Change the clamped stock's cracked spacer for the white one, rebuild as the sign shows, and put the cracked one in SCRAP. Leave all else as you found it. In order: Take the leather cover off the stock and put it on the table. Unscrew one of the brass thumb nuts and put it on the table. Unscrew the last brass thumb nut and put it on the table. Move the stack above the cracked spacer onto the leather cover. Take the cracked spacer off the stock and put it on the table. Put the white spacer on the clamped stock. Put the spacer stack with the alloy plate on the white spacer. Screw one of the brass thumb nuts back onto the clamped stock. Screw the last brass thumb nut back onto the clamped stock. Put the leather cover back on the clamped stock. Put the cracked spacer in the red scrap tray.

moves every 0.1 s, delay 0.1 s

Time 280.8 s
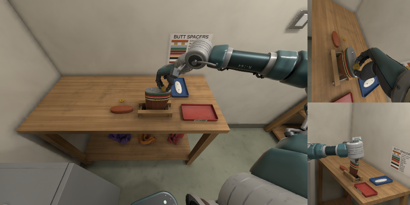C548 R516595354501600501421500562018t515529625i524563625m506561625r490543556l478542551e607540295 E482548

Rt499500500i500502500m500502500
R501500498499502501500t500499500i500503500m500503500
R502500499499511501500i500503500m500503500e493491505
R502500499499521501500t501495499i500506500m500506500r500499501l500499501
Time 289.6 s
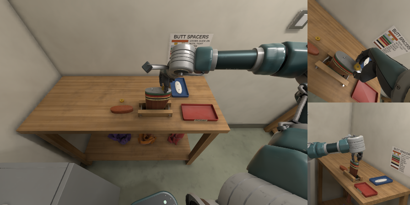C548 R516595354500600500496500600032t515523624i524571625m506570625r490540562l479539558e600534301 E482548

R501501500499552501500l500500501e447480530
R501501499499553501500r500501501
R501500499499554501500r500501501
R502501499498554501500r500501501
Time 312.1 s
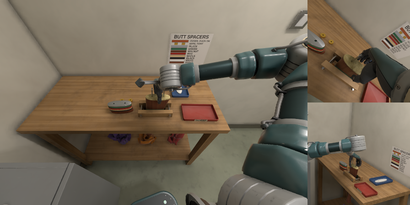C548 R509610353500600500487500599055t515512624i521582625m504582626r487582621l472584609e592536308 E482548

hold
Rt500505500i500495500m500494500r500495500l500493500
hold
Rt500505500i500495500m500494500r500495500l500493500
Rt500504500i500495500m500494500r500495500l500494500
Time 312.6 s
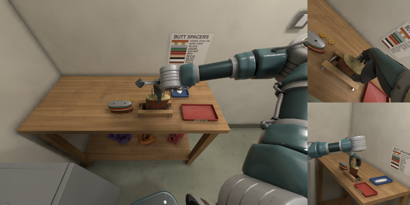C548 R509610353500600500487500599047t515516625i521578625m504577626r487578621l472578609e592536308 E482548

Rt500504500i500495500m500494500r500495500l500494500
Rt500504500i501500500m500499500r500495500l500494500
Rt500504500i500501500m500500499r500495500l500495500
Rt500501500i500498500m500498499r500495500l500498500
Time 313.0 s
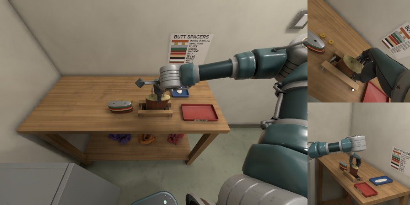C548 R509610354500600500487500599040t515519625i521576626m504573626r487572621l472571609e592536308 E482548

Rt501506499i499493499m500494499
Rt501513497i500489498m500492498r501498500
Rt501518496i500488498m500492498r501497499
hold
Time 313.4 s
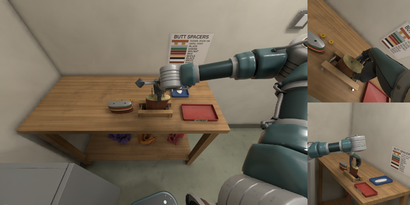C548 R509610353500600500487500599037t515521624i521575625m504573626r488570622l472569609e592536308 E482548

R501499498t501518496i500488498m500492498r500497499l500499500
R501496498
R502490498
R502483498
R502477498
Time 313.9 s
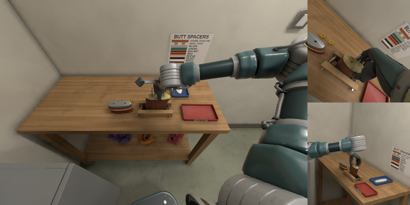C548 R509608353500600500487500599037t515521624i521574626m504572626r487570621l472569609e592535307 E482548

R502473498
R502475498e495487499
R502481499
R502487500
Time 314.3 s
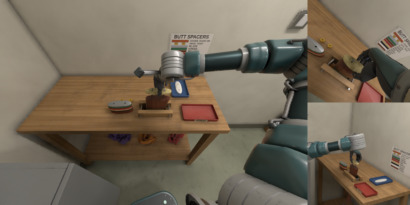C548 R509598353499600500487500599037t516522624i521575626m504572626r487570621l472568609e594531305 E482548

R502493500
R502497501
hold
hold
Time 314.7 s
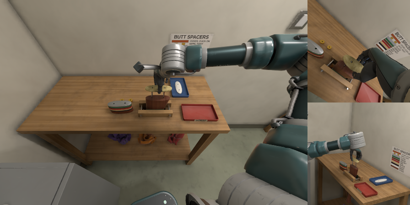C548 R509595354500600500487500599037t516521624i521574626m504572626r488569621l472568609e594530304 E482548

hold
R499487498
R493476497t499518496i499489498
R475478494
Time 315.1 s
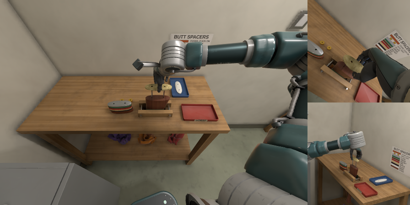C548 R508591354499600500487500599037t516521624i521574626m504572626r488569621l472568609e594529304 E482548

R456490491
R446497489e443480524
R445500489e439484522
R446500488e439489519
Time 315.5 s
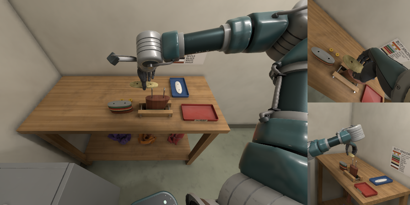C548 R487586350500600501487499599037t516521624i521574625m504572626r488569621l472568609e573520312 E482548

R446501488e439493516
R447501488e438496512
R446500488
R446500488499500500500
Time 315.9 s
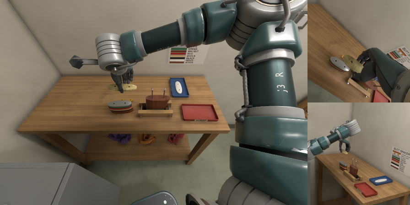C548 R466586346500600501487499599037t515521624i521574625m504572626r488569621l472568609e556517316 E482548

R446500489
R447502489
R448507489
R452518490t499519495m501493498
